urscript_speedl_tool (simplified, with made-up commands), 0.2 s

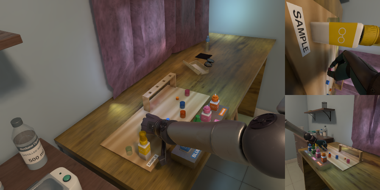R 1 606 688, 29 62 73, -93 0 37, 3, tips 16 33 126, 16 58 127, 7 44 67, -10 41 60, -21 40 55. Base. Camera 635, -5 54 84, 100 9 0

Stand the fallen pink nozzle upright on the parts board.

speedl(in_tool([0.011, 0.000, 0.010, 0.00, 0.00, 0.00]), a=5)
rq_move(255)
set_thumb([0.000, 0.000, 0.000])
set_index([0.000, 0.000, 0.000])
set_middle([0.000, 0.000, 0.000])
set_ring([0.000, 0.000, 0.000])
set_little([0.000, 0.000, 0.000])
set_base([0.000, 0.000, 0.00])
